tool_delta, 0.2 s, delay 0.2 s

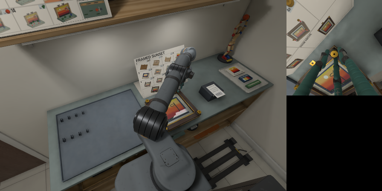R 266 767 709, 0 100 0, 92 0 40, 36. Base. Head -26 50. Camera 824, 0 77 64, 100 0 0

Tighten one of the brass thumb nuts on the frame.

R474501472500500481504 B500500500 E500500
